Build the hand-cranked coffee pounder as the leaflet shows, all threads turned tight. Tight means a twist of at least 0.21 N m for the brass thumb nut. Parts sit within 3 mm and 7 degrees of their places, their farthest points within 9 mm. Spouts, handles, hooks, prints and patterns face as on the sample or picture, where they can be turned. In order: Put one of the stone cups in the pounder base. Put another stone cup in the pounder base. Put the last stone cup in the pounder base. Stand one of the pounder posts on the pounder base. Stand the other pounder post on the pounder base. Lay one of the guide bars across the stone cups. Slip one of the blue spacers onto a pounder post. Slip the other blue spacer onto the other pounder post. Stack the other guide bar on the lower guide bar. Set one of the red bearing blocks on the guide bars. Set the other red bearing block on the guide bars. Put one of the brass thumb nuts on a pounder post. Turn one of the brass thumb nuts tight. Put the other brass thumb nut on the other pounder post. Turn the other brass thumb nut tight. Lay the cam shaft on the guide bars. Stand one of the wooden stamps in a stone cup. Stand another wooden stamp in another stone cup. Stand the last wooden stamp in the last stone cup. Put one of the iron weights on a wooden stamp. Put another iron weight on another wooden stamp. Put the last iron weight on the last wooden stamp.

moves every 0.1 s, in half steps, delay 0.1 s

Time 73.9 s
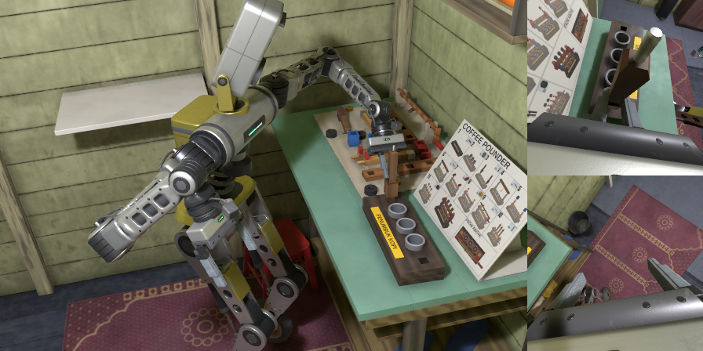C535 R471705461537591479450500413110e400704488 L581759608509571431401500487021e540701706

hold
hold
hold
hold
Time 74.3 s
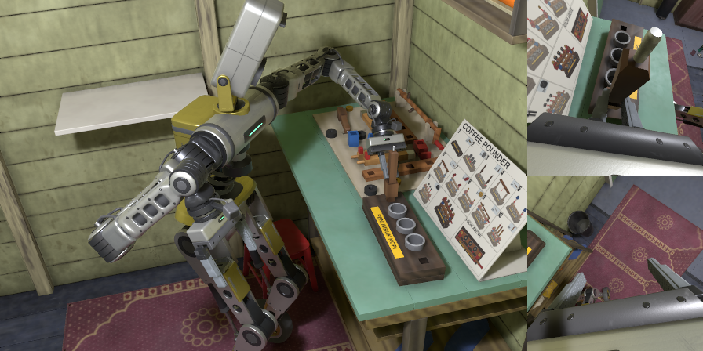C535 R471705461536591479450500413110e400704488 L581759608509572431401499487021e540701706

hold
L500496500
L500492500
L498484501
L498476501
L499480498
L499490498
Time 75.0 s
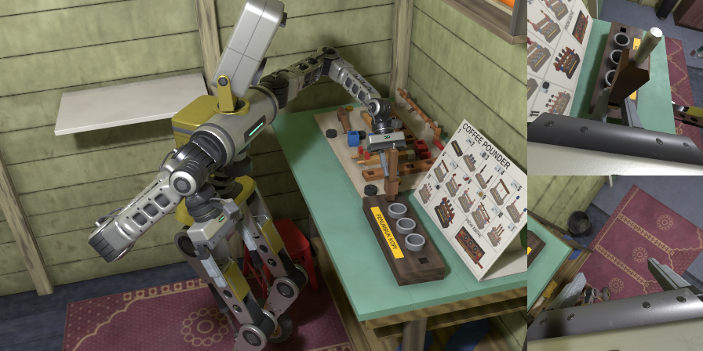C535 R471705461536591479450500413110e400704488 L581756608509572431401499487021e540701706

L500496500
hold
hold
L500502500
L500504500
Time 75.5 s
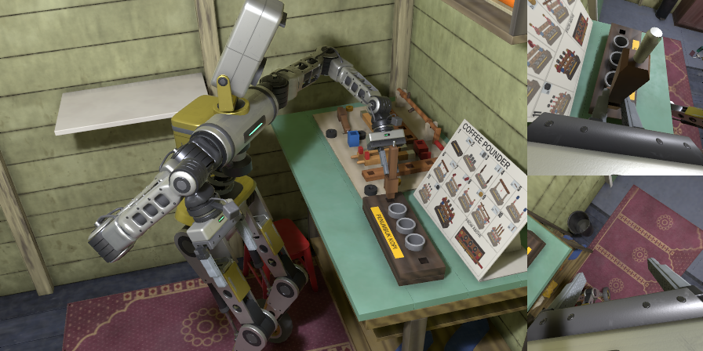C535 R471705461536591479450500413110e400704488 L581755608509572431401499487021e540701706

L500508500
L500510500
L499510498
L499510498499500498500
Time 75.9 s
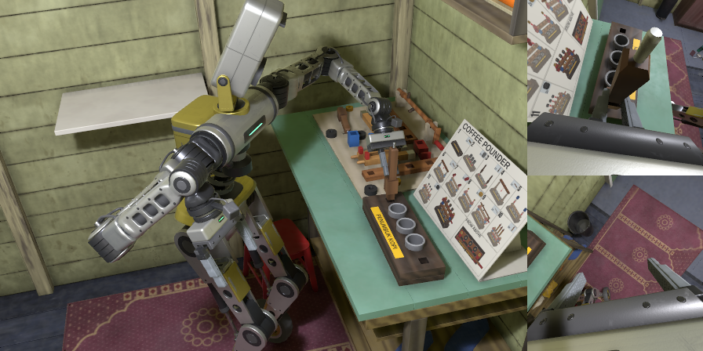C535 R471705461536591479450500413110e400704488 L581757608509572431401499487021e540701706

L500510500
L500512500
L500512500500500500500
L500512500
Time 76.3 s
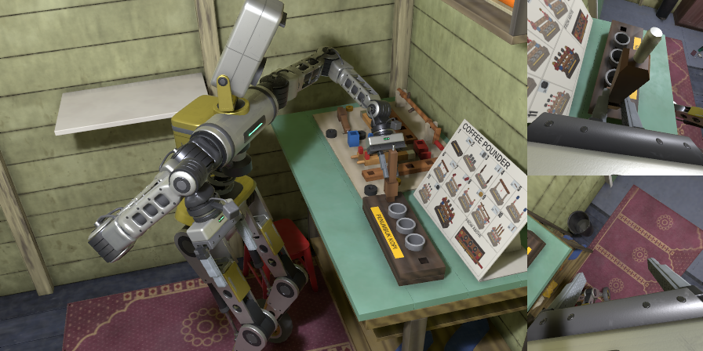C535 R471705461537591479450500413110e400704488 L581758608509571431401500487021e540701706

L500514500
hold
hold
L502514499
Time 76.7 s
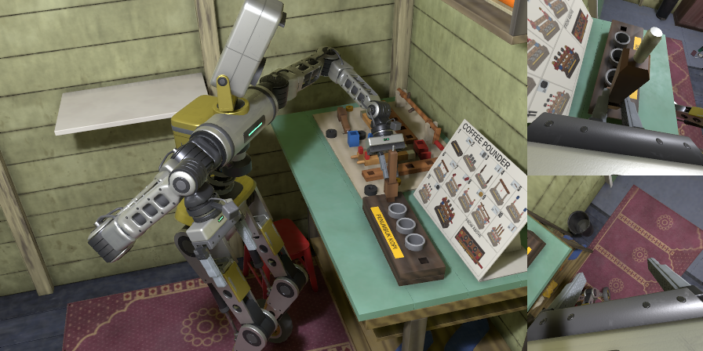C535 R471705461537591479450500413110e400704488 L581759608510571430401500487021e540701706

L500518497
L499524498
L500530500
L500538500
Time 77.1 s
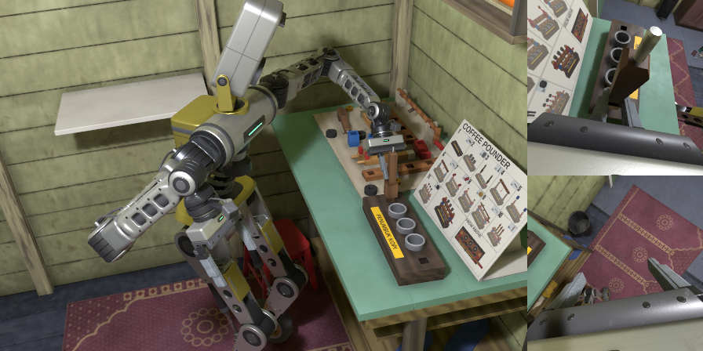C535 R471705461537591479450500413110e400704488 L581760608510571430401501487021e540702706

L500542500
L499540498
L499532498
L500520500
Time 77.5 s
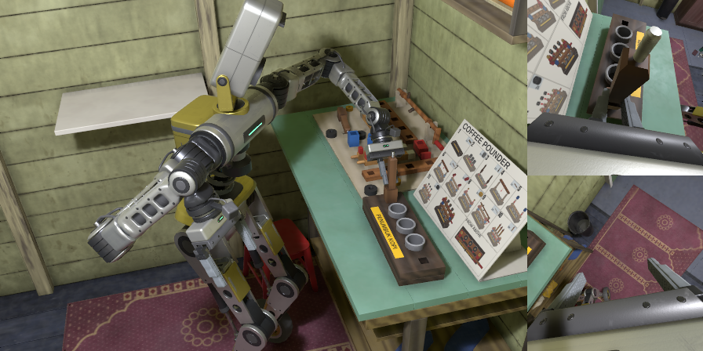C535 R471705461537591479450500413110e400704488 L581765608510571430401500487021e541702705

L500514500
L500508500
L500502500
hold
L500500500
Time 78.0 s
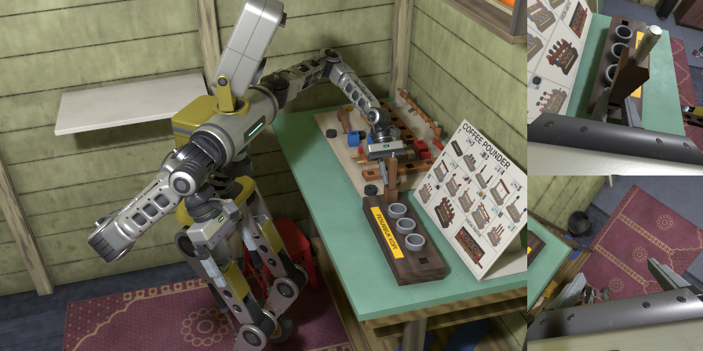C535 R471705461536591479450500413110e400704488 L581765608510571430401500487021e541703705

hold
hold
L500502500501500502510
hold
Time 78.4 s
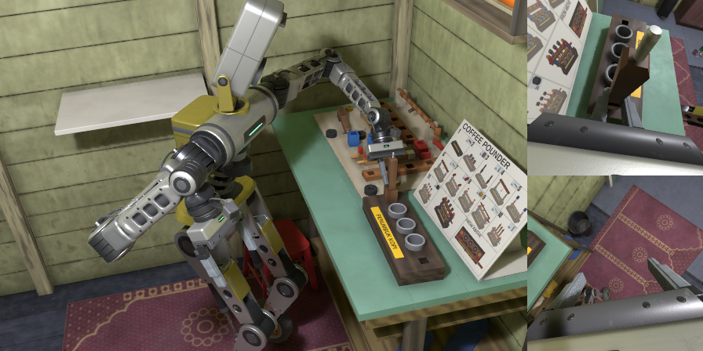C535 R471705461536591479450500413110e400704488 L581765608510571430401500487024e541703705

hold
hold
L500492500
L500482500
L500464500
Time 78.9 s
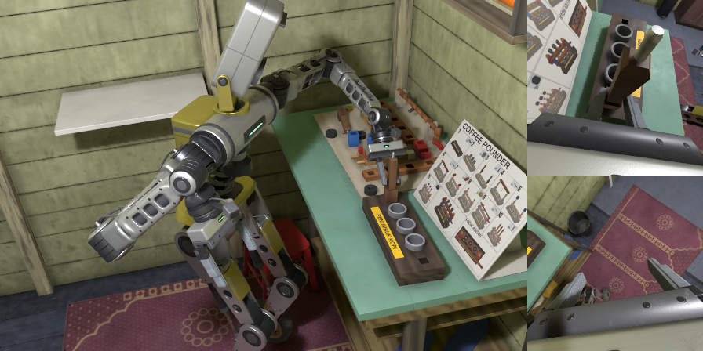C535 R471705461536591479450500413110e400704488 L581765608509572431401500487031e541702705

L500444500
L500428500
L500418500
L500414500
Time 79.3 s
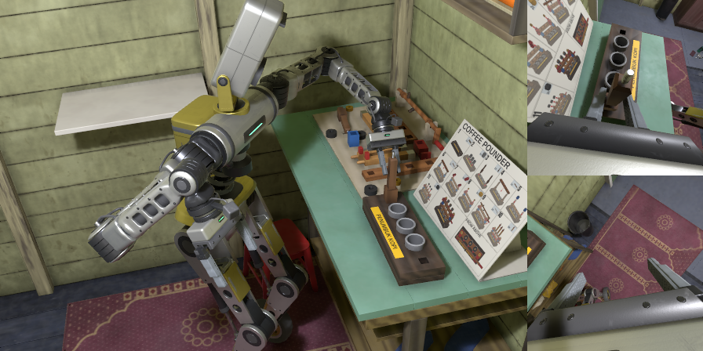C535 R471705461536591479450500413110e400704488 L581755608509572431401500487031e539701707

L500416503502500499500
L498430514503498498500
L500456533508496497500
L498490557516494495509
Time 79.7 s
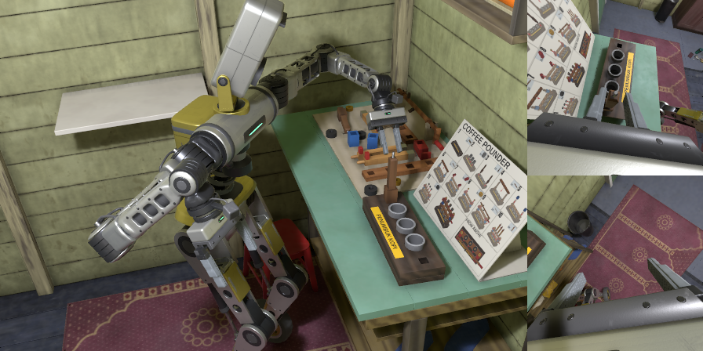C535 R471705461536591479450500413110e400704488 L581737608510572431401501486031e537699708

L494522583524492494500
L488542603528490494500
L482550615531492494500e431504535
L482544620532494496500e429504532
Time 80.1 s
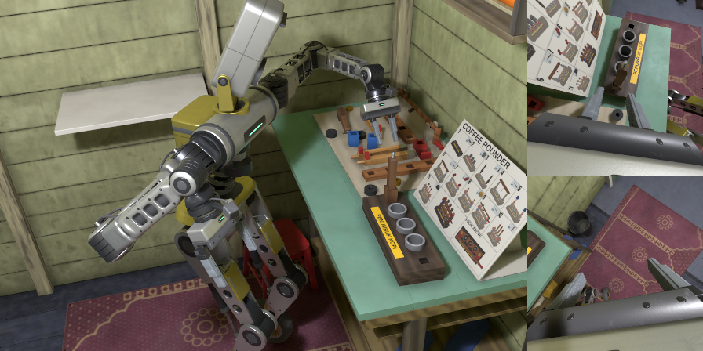C535 R471705461536591479451500413110e400704488 L579738626518582445402508480040e527698714

L486532622533494497500e432502527
L488520625534496499500e436500519
L491510629534496502500
L490504631532498503500
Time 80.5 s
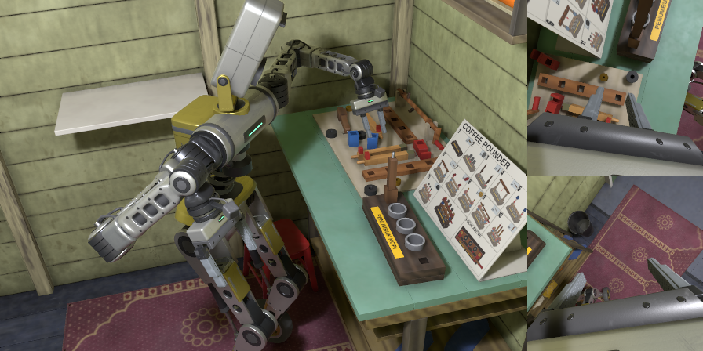C535 R471705461537591479450500413110e400704488 L576745654522592468403516479040e511699720

L485502631532500503500
L479502630534500504500e446490506
L473502629533500507500e454494503
L471508626532500508500e457490500
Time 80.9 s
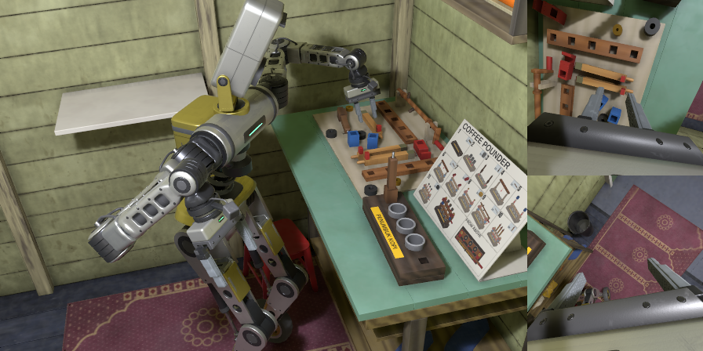C535 R471705461536591479450500413110e400704488 L573746683520598492403519483040e499697722

L475516625532502508500e462482499
L480524624533502510500e476482498
L486532622531502511500e489484499
L489542620530504512500e497488500
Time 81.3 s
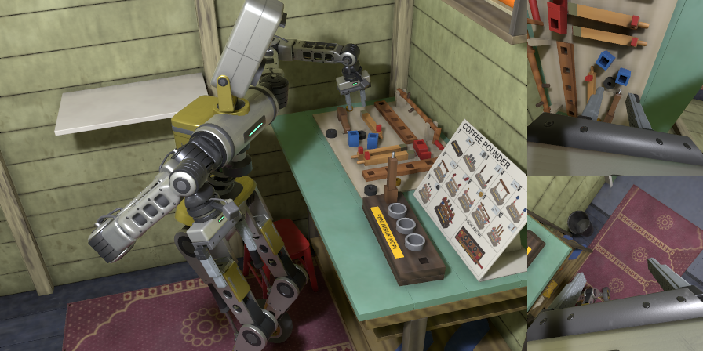C535 R471705461536591479451500413110e400704488 L568748707515598512402516487040e490694722

L489546620530504512500e507490500
L486546617530504512500e517490499
L484546611529504515500e523494500
L486546594525502513500e526500500
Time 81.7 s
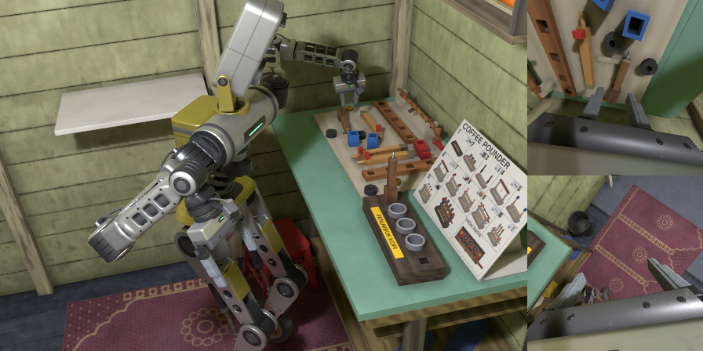C535 R471705461537591479451500413110e400704488 L564759737505593536401508493040e491691722

L490546569517502509500
L496544541511502504500
L501540517
L501532504503500500500
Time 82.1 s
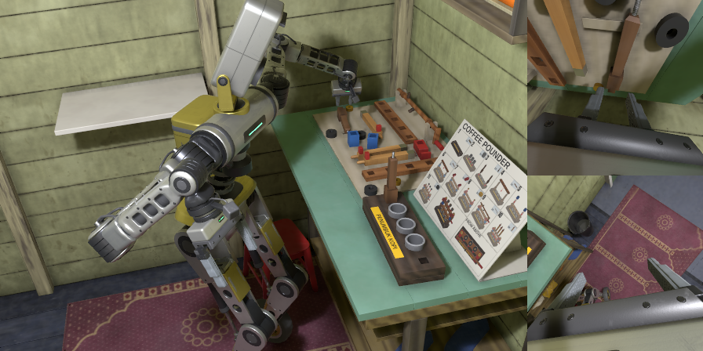C535 R471705461537591479451500413110e400704488 L561769753498587549400501495040e497691722

L502522499
L499512498
hold
hold
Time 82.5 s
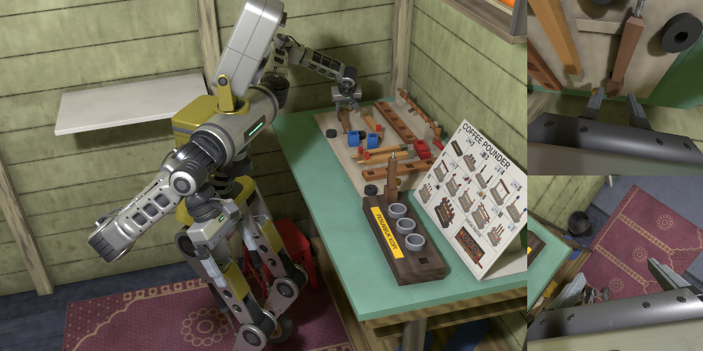C535 R471705461536591479450500413110e400704488 L561774754498586550400500495040e499692722

hold
L502510499
L500522500498500501500
L501534502
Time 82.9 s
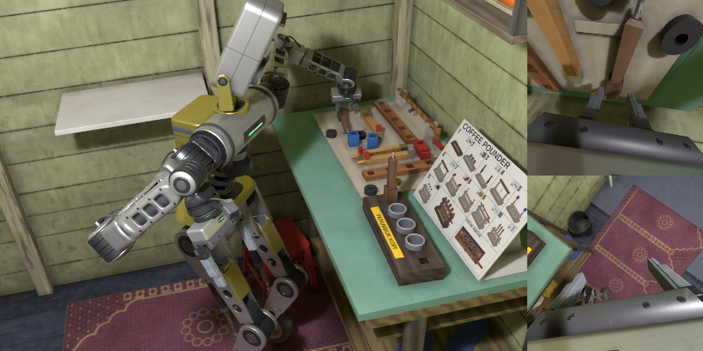C535 R471705461537591479450500413110e400704488 L561775754498587550400500495040e500692722

L500544500e517516499
L500544500
L502538499
L500528500
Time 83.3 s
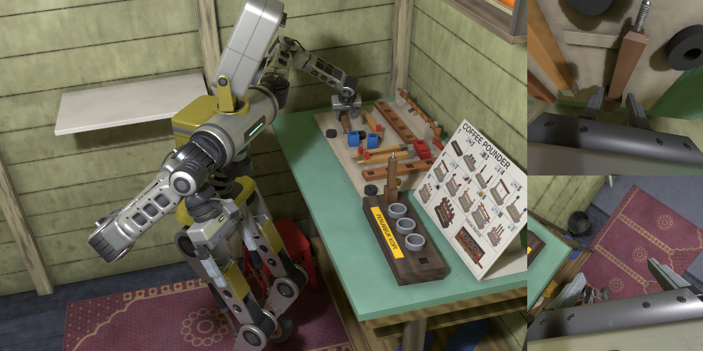C535 R471705461536591479451500413110e400704488 L561784754498587550400500495040e504695722

L500516500
L500506500
hold
hold
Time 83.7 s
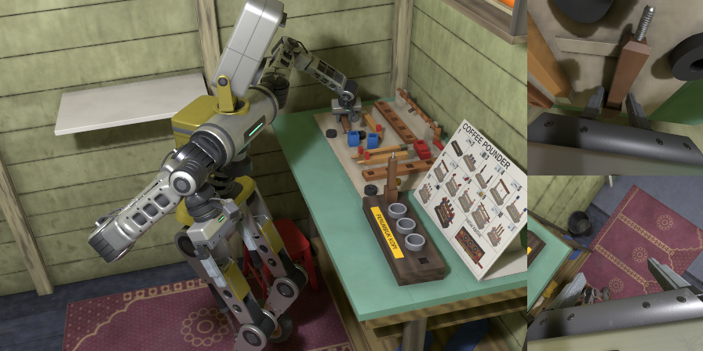C535 R471705461536591479450500413110e400704488 L561788754498587550400500495040e506696721

L500500500500500500460
hold
hold
hold
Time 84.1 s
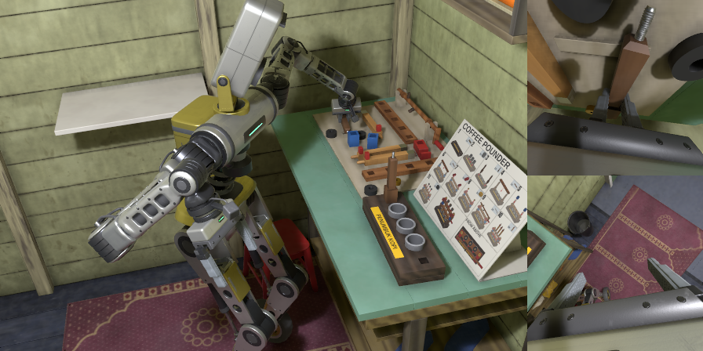C535 R471705461536591479450500413110e400704488 L561788754498587550400500495021e506696721

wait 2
L500488497
L502474493499500498500
L507454480498496497500
L515438463495492494500e470494503
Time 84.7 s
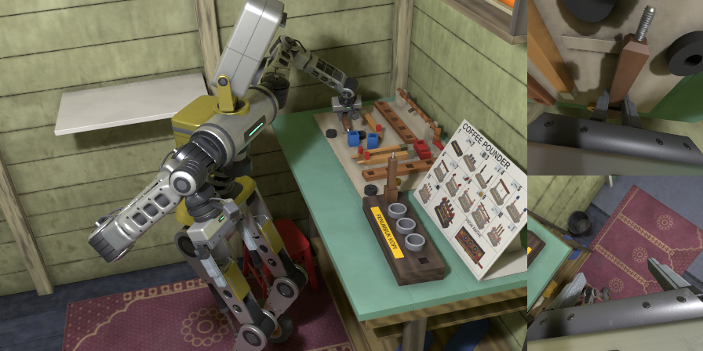C535 R471705461536591479450500413110e400704488 L562784753498587549400501495021e505695722

L525428440491490489500
L531424423489488486500
L534424413486486485500
L538424408486484485500e503506500
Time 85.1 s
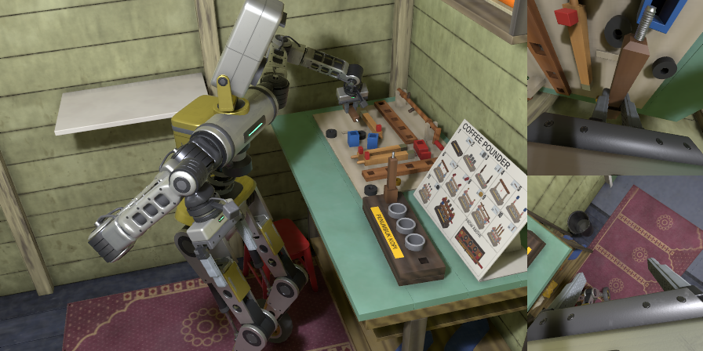C535 R471705461536591479450500413110e400704488 L567767738502590543401509486021e499693722

L539422409486484485500e513514500
L539422409487484483500
L538424408487484483500
L538424408486484485500
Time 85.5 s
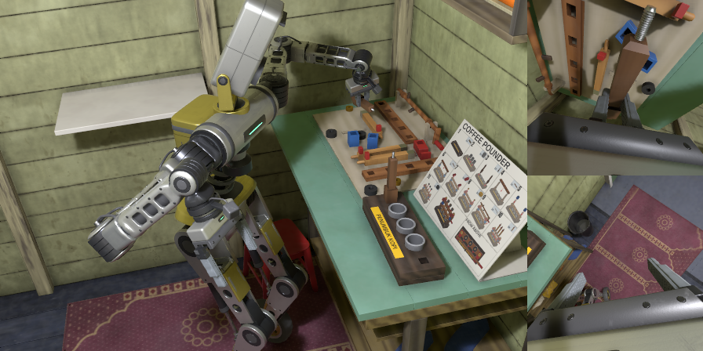C535 R471705461536591479450500413110e400703488 L576750718509594534406519473021e501695722

L539422409486484485500
L538424408487484483500
L537432403487484483500e563512484
L533444399484484482500
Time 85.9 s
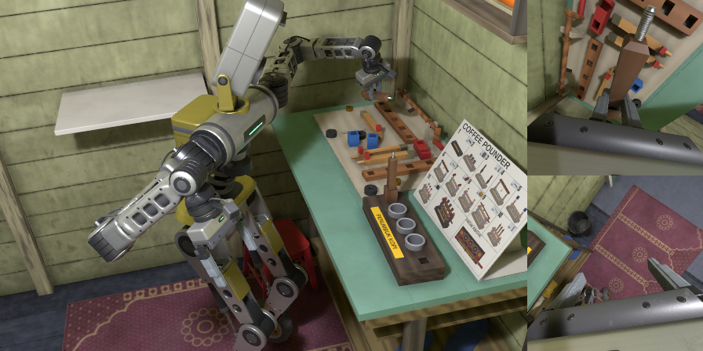C535 R471705461536591479450500413110e400704488 L584733697518595525413527459021e512696720

L530462391483482481500
L525478385484480479500
L522490377483480478500
L520498376481478479500
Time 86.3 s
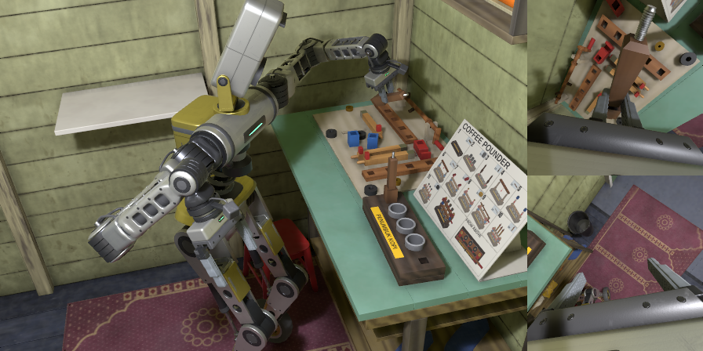C535 R471705461536591479450500413110e400704488 L589726676527595518422532446021e526697715

L518500375481478479500
L519498374480478477500
L518496375480478477500
L519498377483480478500e569496429
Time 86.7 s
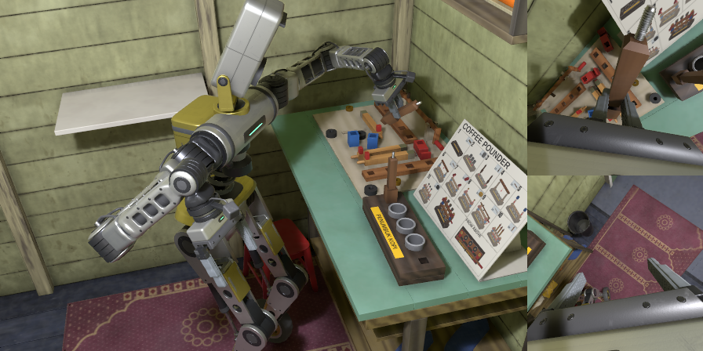C535 R471705461536591479450500413110e400704488 L594725645542590509441535428021e542697705

L519498377483480478500
L519496377480478477500
L516500377480478477500
L512504377481480479500
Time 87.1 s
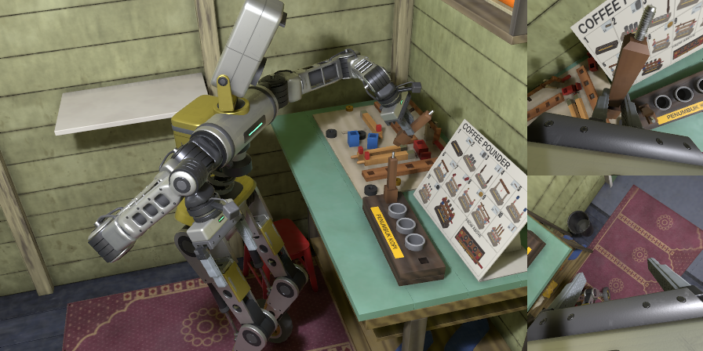C535 R471705461536591479450500413110e400704488 L598725617555583505459532415021e557697686

L506512380483480478500
L500520382483480478500
L492530385481480479500e521500390
Re500502500 L486536384481482479500e511474390
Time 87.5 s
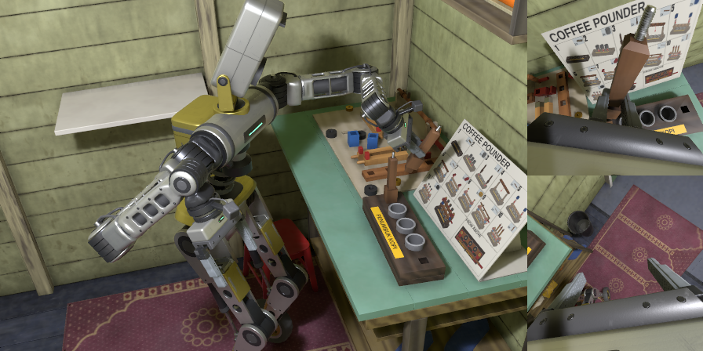C535 R471705461536591479450500413110e400704488 L599729590567574504478526406021e567700662

L485536385484482479500e501464383
L486536387483482481500e489472375
L486536387483480481500e477490372
L484536388483482481500e465502373
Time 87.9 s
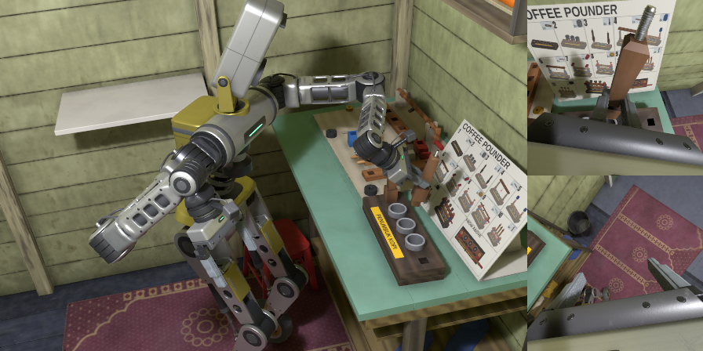C535 R471705461536591479450500413110e400704488 L595737565578563506496515401021e567695636

L485540393484482482500e452510375
L486538400484484482500e442520383
L489538423489488486500e447530412
L492540448493492490500
